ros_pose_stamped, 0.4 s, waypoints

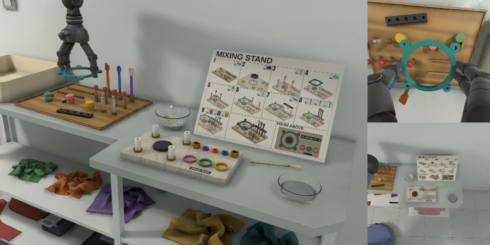R 747 164 136, 1 0 -100, -35 94 0, 128, tips 0 -77 177, 15 73 178, -15 73 178. Base. Camera 134 -1137 518, 62 68 -40, 75 -66 3
pose: {position: {x: 0.7468, y: 0.1644, z: 0.1365}, orientation: {x: -0.177, y: 0.984, z: -0.001, w: 0.004}}
gripper: {position: 0.1276}
thumb: {thumb_x: 0.0000, thumb_y: -0.0770, thumb_z: 0.1772}
index: {index_x: 0.0152, index_y: 0.0729, index_z: 0.1781}
middle: {middle_x: -0.0152, middle_y: 0.0733, middle_z: 0.1779}
base: {forward: 0.0000, left: 0.0000, turn_left: 0.000}

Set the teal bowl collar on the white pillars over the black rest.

pose: {position: {x: 0.7227, y: 0.0139, z: 0.1443}, orientation: {x: -0.181, y: 0.983, z: -0.002, w: -0.001}}
gripper: {position: 0.1129}
thumb: {thumb_x: 0.0000, thumb_y: -0.0605, thumb_z: 0.1792}
index: {index_x: 0.0152, index_y: 0.0604, index_z: 0.1794}
middle: {middle_x: -0.0152, middle_y: 0.0608, middle_z: 0.1793}
base: {forward: 0.0001, left: 0.0000, turn_left: 0.000}
